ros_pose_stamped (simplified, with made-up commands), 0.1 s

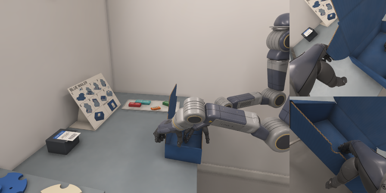R 445 -23 813, 6 5 -100, 97 25 7, 96, tips 15 -12 123, 21 106 124, 4 105 125, -12 107 122, -28 105 102. L 559 197 945, -6 -22 -97, -90 43 -4, 63, tips 15 -8 124, 21 -86 126, 4 -85 125, -12 -86 121, -27 -88 109. Base. Camera 482 865 1388, 25 -90 -35, -97 -26 -3
right_pose: {position: {x: 0.4453, y: -0.0232, z: 0.8134}, orientation: {x: 0.610, y: 0.791, z: 0.038, w: 0.006}}
right_gripper: {position: 0.0960}
right_thumb: {thumb_x: 0.0152, thumb_y: -0.0121, thumb_z: 0.1227}
right_index: {index_x: 0.0211, index_y: 0.1057, index_z: 0.1242}
right_middle: {middle_x: 0.0040, middle_y: 0.1054, middle_z: 0.1253}
right_ring: {ring_x: -0.0122, ring_y: 0.1067, ring_z: 0.1217}
right_little: {little_x: -0.0279, little_y: 0.1045, little_z: 0.1020}
left_pose: {position: {x: 0.5586, y: 0.1973, z: 0.9446}, orientation: {x: 0.527, y: -0.843, z: 0.077, w: 0.082}}
left_gripper: {position: 0.0627}
left_thumb: {thumb_x: 0.0148, thumb_y: -0.0079, thumb_z: 0.1242}
left_index: {index_x: 0.0213, index_y: -0.0860, index_z: 0.1256}
left_middle: {middle_x: 0.0042, middle_y: -0.0852, middle_z: 0.1255}
left_ring: {ring_x: -0.0122, ring_y: -0.0862, ring_z: 0.1211}
left_little: {little_x: -0.0272, little_y: -0.0880, little_z: 0.1094}
base: {forward: 0.0000, left: 0.0000, turn_left: 0.000}

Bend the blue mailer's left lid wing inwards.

right_pose: {position: {x: 0.4399, y: -0.0263, z: 0.8019}, orientation: {x: 0.613, y: 0.790, z: 0.018, w: -0.011}}
right_thumb: {thumb_x: 0.0156, thumb_y: -0.0124, thumb_z: 0.1235}
right_index: {index_x: 0.0211, index_y: 0.1055, index_z: 0.1242}
right_middle: {middle_x: 0.0030, middle_y: 0.0986, middle_z: 0.1274}
right_ring: {ring_x: -0.0128, ring_y: 0.1061, ring_z: 0.1219}
right_little: {little_x: -0.0283, little_y: 0.1046, little_z: 0.1023}
left_pose: {position: {x: 0.5301, y: 0.1804, z: 0.9442}, orientation: {x: 0.498, y: -0.856, z: 0.136, w: 0.026}}
left_gripper: {position: 0.0624}
left_thumb: {thumb_x: 0.0149, thumb_y: -0.0078, thumb_z: 0.1242}
left_index: {index_x: 0.0214, index_y: -0.0855, index_z: 0.1257}
left_middle: {middle_x: 0.0043, middle_y: -0.0850, middle_z: 0.1258}
left_ring: {ring_x: -0.0121, ring_y: -0.0864, ring_z: 0.1212}
left_little: {little_x: -0.0273, little_y: -0.0885, little_z: 0.1095}
base: {forward: 0.0000, left: 0.0001, turn_left: 0.000}
